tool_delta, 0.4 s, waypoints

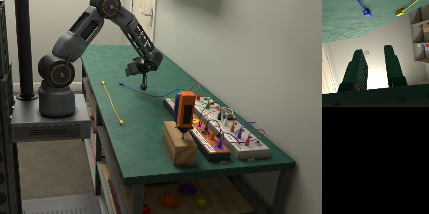R -110 481 1692, -57 50 65, -76 -2 -65, 28. Base. Camera 576, 3 36 93, 100 -8 0

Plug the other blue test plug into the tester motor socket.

R519469547464500478500 B500500500
